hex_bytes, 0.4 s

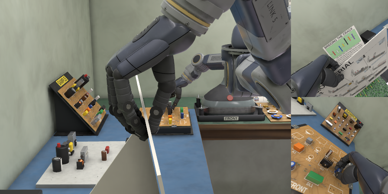R 99 475 1857, -11 99 0, -99 -11 9, 2, tips 15 38 124, 25 55 126, 6 56 125, -10 43 56, -22 42 51. L -4 154 520, 6 99 8, 100 -5 -7, 0, tips 15 -39 124, 21 -51 125, 4 -50 124, -12 -48 122, -28 -50 109. Base. Camera 531, -1 22 97, 100 3 0

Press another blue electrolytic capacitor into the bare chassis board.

7F880F7AD800800800FFF8008008008008008008008008008008008008008008008087FA7FF800800800FFF80080080080080080080080C7F57F67EE800800800800800800800
